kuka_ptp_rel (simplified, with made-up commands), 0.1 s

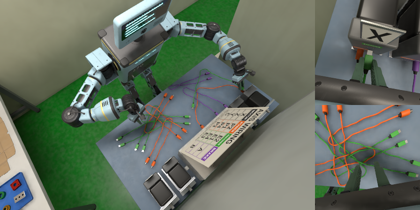R joints 109 67 -86 137 77 -83 55, 394 -255 152, 25 7 -97, 26 -97 0, 31. L joints 91 57 -71 77 69 -61 21, 650 444 95, 49 -1 -87, -1 -100 0, 17. Torso joints 440. Base. Camera 807 -381 1198, -37 23 -90, 64 76 -7

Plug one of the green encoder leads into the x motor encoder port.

L: PTP_REL {A1 0.11, A2 -0.45, A3 0.06, A4 -0.77, A5 0.08, A6 0.01, A7 -0.41}
L: GRIP(0.0)
